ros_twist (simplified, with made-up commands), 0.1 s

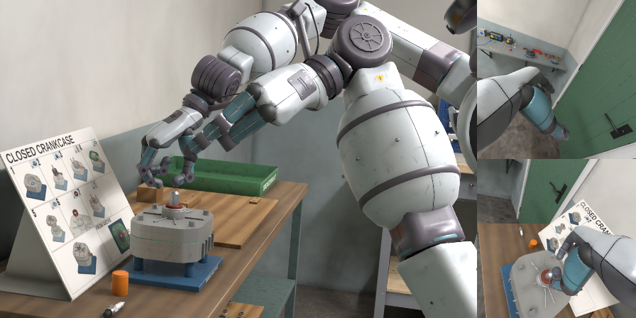R 744 91 1044, -1 0 -100, 73 68 -1, 10, tips 24 37 134, 26 79 136, 9 55 93. L 532 589 1232, 79 5 -61, 9 -100 4, 68, tips 21 2 153, 21 -118 155, 9 -54 93. Base. Camera 272 1553 1380, 21 -96 -17, -97 -23 7

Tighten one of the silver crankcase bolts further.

right_twist: {linear: {x: 0.058, y: 0.058, z: -0.006}, angular: {x: 0.01, y: 0.00, z: -0.62}}
right_gripper: {position: 0.010}
right_thumb: {thumb_x: 0.000, thumb_y: 0.000, thumb_z: 0.000}
right_index: {index_x: 0.000, index_y: 0.000, index_z: 0.000}
right_middle: {middle_x: 0.000, middle_y: 0.000, middle_z: 0.000}
left_twist: {linear: {x: 0.000, y: 0.000, z: 0.000}, angular: {x: 0.00, y: 0.00, z: 0.00}}
left_gripper: {position: 0.068}
left_thumb: {thumb_x: 0.000, thumb_y: 0.000, thumb_z: 0.000}
left_index: {index_x: 0.000, index_y: 0.000, index_z: 0.000}
left_middle: {middle_x: 0.000, middle_y: 0.000, middle_z: 0.000}
cmd_vel: {linear: {x: 0.000, y: 0.000}, angular: {z: 0.00}}
